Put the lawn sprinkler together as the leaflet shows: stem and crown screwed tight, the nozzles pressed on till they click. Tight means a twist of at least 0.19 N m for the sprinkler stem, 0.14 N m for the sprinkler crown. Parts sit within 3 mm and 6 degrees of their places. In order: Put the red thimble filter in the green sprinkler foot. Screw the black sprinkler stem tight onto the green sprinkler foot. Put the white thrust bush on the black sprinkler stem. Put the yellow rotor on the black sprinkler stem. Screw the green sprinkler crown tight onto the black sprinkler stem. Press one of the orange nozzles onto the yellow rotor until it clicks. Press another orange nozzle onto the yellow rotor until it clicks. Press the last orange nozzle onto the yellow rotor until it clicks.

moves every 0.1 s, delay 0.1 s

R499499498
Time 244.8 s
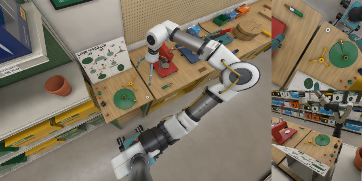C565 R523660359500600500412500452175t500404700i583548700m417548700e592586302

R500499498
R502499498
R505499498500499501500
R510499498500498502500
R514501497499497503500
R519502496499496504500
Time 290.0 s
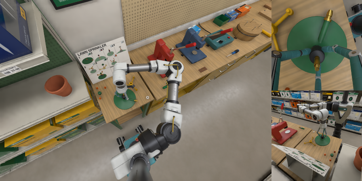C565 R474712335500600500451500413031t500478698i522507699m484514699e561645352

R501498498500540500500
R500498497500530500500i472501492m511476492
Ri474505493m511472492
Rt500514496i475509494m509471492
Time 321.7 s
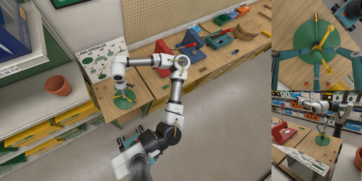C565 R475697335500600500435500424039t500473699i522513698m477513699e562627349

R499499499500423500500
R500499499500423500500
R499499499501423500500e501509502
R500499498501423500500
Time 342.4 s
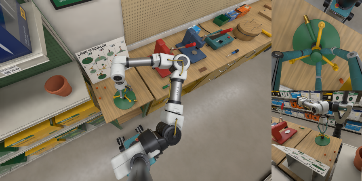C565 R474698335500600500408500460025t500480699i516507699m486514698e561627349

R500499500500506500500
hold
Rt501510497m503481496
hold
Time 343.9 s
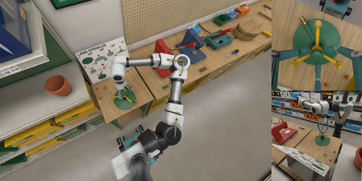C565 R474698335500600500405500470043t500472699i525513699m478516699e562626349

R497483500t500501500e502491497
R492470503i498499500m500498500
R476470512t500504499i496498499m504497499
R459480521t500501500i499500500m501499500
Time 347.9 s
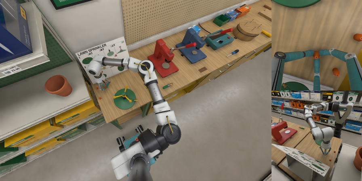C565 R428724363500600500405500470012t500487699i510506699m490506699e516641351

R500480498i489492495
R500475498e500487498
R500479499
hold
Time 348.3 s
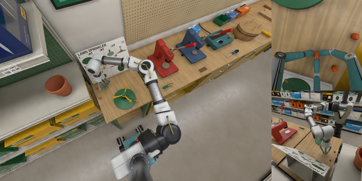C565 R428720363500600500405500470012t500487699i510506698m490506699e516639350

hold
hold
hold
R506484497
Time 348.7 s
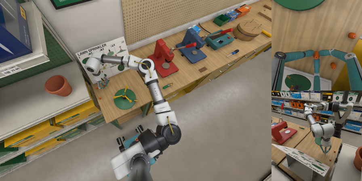C565 R428717363500600500405500470012t500487699i510506698m490506699e516637350

R514469496
R528457494
R542455491
R554460490
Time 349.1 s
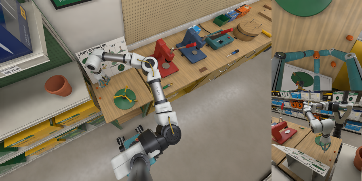C565 R433708362500600500405500470012t500487699i510506698m490506699e521633350

R561465489
R566471488
R568476487
R570482487
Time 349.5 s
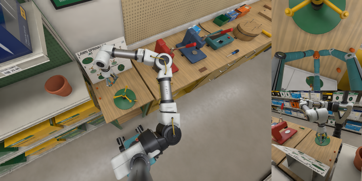C565 R452698359499600501405500470012t500487699i510506698m490506699e539627351

R569487487
R563496488e562503491
R553502489
R535505492
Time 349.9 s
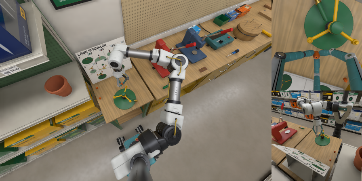C565 R472694355499600501405499470012t500487699i510506698m490506699e559626349

hold
R506501497
hold
Ri490491496m512492495
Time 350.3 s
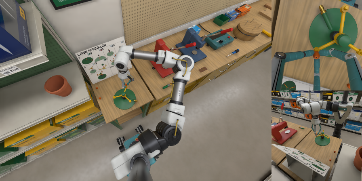C565 R479696354500600500405500470012t500487699i510506698m490506699e567627347

hold
R500500499
R500505499499500500500
R501511500497500501500
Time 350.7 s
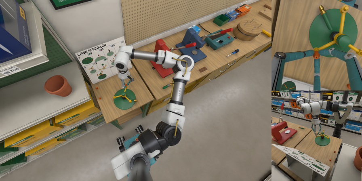C565 R479696354500600500405500470012t500486699i511505699m490506699e567627347

R501513500i488493495m511491495
R501513500497500501500
R500511500
R500511499
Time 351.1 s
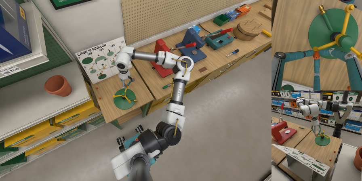C565 R479699354499600497405498470012t500487699i510506698m490506699e568630348

R500513499499500500500
R500513499i490491496
R500511499
Ri490494497m511494496
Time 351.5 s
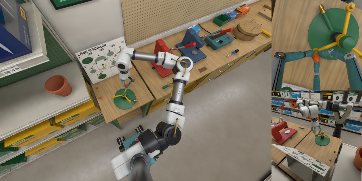C565 R479702355499600496405498470003t500490697i506504697m495502697e568631348

R499506498
Ri492494497
hold
hold
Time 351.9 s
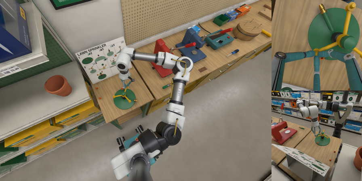C565 R479702355499600496405498470003t500490697i506505697m496502697e568631349

hold
hold
hold
Rt500507498i493492497m506495497
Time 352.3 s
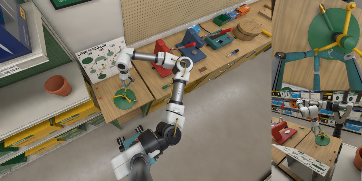C565 R479702355499600496405498470002t500489697i505505697m496502697e568631349

hold
hold
Ri494493498m505496498
hold
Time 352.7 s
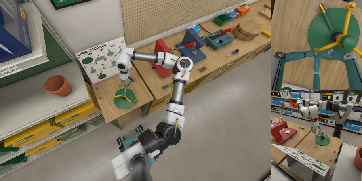C565 R479702355499600496405498470003t500488698i505504696m496502696e568631349

hold
R500501498t500506499i496495499m503497499
R500497498t500502500i499499500m501499500
R500494497502500499500t500499500i501500500m499500500
R499491497504500499500t500500499i500500499m501500500
R499486497505500499500t500500499m500500499
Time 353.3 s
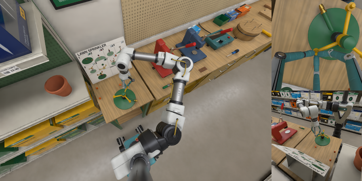C565 R479702354499600496405498470005t500487698i507505697m495502697e568631348

R497481499i499499500
R489481508t500496500i503501500m496502500
R478486519t500494502i506503502m492505502
R465501530t500489502i512506502m486509503
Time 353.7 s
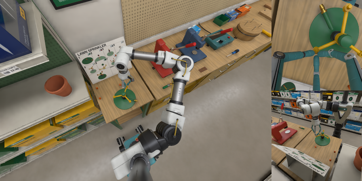C565 R478697355500600500405500470007t500486697i507505697m494502696e567628348

R458517536t500491501i512506502m487508502e458506510
R460531534e460512510
R469536527e469514508
R481529517i502501500m499501500
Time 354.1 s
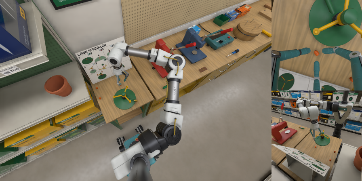C565 R468700365500600499405500470036t500474699i521512699m479512699e555629350

hold
R496506502
hold
hold
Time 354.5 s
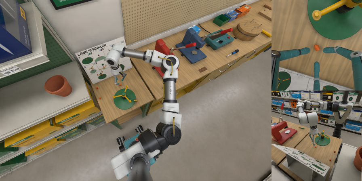C565 R463708370500600500405500470039t500474699i522513699m478513699e550632352

hold
R499497498501486500500
R500496498502473500500t500501500i499500500
R500494498503462500500t500503499i495497499m505497499
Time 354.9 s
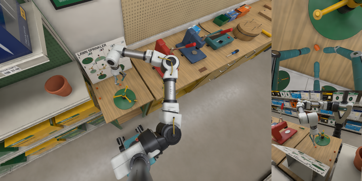C565 R463708370500600501407500464039t500474699i522513699m478513699e550632352

R500493498504457500500t500501500i499499500m501500500
R501495498504456501500t500502500i497498500m503498500
R501499497505455501500t500507499i492495498m508495498
R502504497504455502500t500499500i500500501m501500500
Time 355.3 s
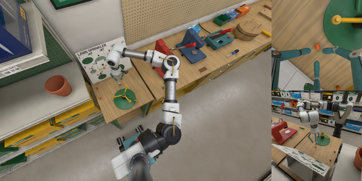C565 R463706370498600504432502427031t500477699i519511699m481511699e551633352

R502507498504455502500t500498501m497502501
R502510498504455502500e515509500
R502512499503455503500t500501501
R502512499503455503500t500501500
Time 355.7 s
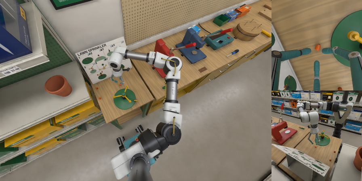C565 R463709370494600506473505404032t500477699i519511700m481511699e555635352

R501512499502456503500i499500500
R501510499502464503500
R500509498501474502500
R500507498501485502500
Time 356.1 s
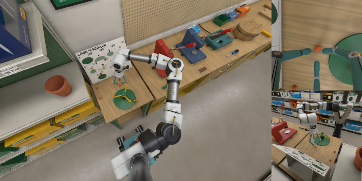C565 R463713370488599504517506402032t500478699i519511700m481511699e559639352

R500507499
R500506499
R500504499
hold
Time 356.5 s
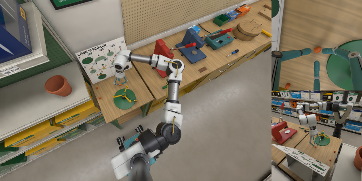C565 R463715370486599504526507404031t500478699i519511700m481511699e561641352

hold
hold
R500510499500498500500
R500519499500496500500
R500525499
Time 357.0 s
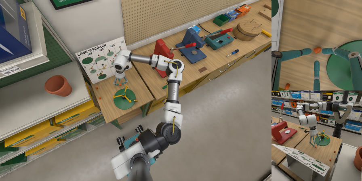C565 R463716370486599504526507404031t500478699i519511700m481511699e561642352

R499524499
R499516498
R499508498
hold
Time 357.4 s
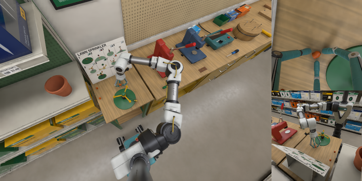C565 R463724370486599503529507405031t500478699i519511700m481511699e561645352

Rt500502500i498498500m502499500
Rt500508500i493496500m507496500
Rt500511500i491495500m510494500
Rt500503499i496498499m504498499
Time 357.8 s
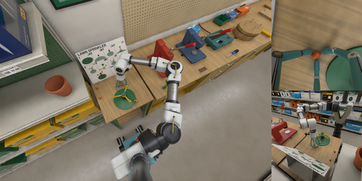C565 R463724370486599503529507405025t500481699i516509699m483510699e560646353

Rt500504498i494496497m506496497
hold
Ri495498499m505497499
Rm505497499
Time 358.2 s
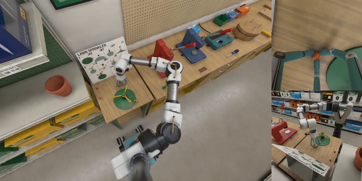C565 R463725370486599503529507405016t500485699i512506698m487508699e561646353

hold
R500495499
R500492499
R500488499
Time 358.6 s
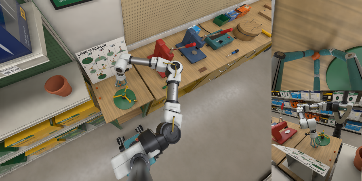C565 R463724370486599503529507405017t500485699i512507699m487508699e561646353

R500485498
R499482499
R499481499
R500485499
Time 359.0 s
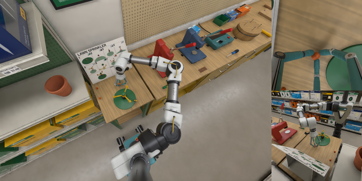C565 R463721370486599503529507405017t500485699i512507699m487508699e561644352

hold
hold
hold
R499498498
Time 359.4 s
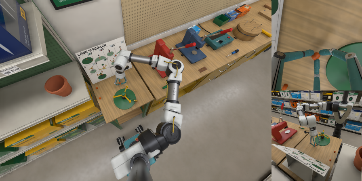C565 R463717370486599503529507405017t500485699i512507699m487508699e561643352

hold
Rt500503500m506496498
hold
R499499500500494497500e494498501
R499499501499483493500
